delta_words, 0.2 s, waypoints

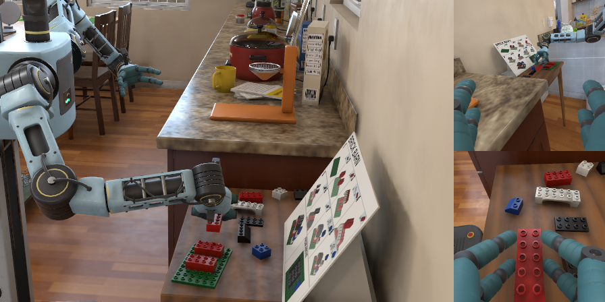R -9 609 1239, 8 65 76, 99 0 -10, 25, tips 18 -21 131, 19 20 131, -19 22 131, -19 -22 131. L -273 441 1821, 48 7 -87, -86 21 -46, 112, tips 19 66 131, 19 -66 131, -19 -66 131, -19 66 131. Base. Camera 682, 1 35 94, 100 -3 0

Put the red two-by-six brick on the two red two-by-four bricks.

R left 2 up 11 near 63 cw 4 open 1t500500500i500501499m500494498r500506498 L right 0 B500500500
